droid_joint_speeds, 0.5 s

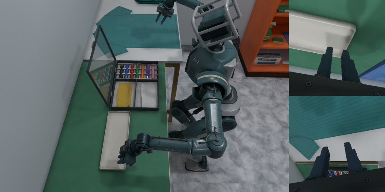R joints 103 97 -73 118 94 -97 -69, 361 -451 208, 39 -1 -92, -92 -1 -39, 30. L joints 95 96 -97 96 87 -56 6, 449 562 66, 53 3 -85, -7 100 -1, 18. Torso joints 262. Base. Camera 262 1089 1148, 9 -66 -75, -99 -13 0

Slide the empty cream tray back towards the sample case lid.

[0.00, 0.00, 0.00, 0.00, 0.00, 0.00, 0.00, 0.73, 0.05, 0.00, -0.05, -0.02, -0.01, 0.00, 0.00, 0.84, 0.001, 0.000, 0.000, 0.000]
